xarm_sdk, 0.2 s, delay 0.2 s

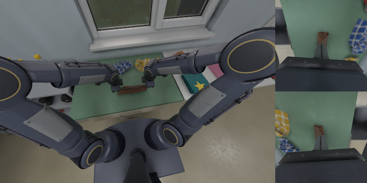R 394 -145 881, 22 0 -98, -98 2 -22, 2. L 398 64 883, 22 -1 -98, 97 -2 22, 2. Base. Head -10 60. Camera 37 -12 1432, 49 -9 -87, -18 -98 0
right.set_servo_cartesian([393.6, -145.3, 880.6, -167.3, 0.0, -91.2])
right.set_gripper_position(15)
left.set_servo_cartesian([398.2, 63.8, 883.3, 167.2, 0.2, 88.9])
left.set_gripper_position(15)
base.move(0.0, 0.0, 0.0)
head.move(-10.2, 60.2)

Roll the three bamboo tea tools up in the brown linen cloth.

right.set_servo_cartesian([373.0, -144.7, 863.1, -165.5, 0.2, -91.2])
right.set_gripper_position(22)
left.set_servo_cartesian([375.7, 64.8, 865.4, 165.4, 0.2, 88.9])
left.set_gripper_position(22)
base.move(0.0, -0.1, 0.0)
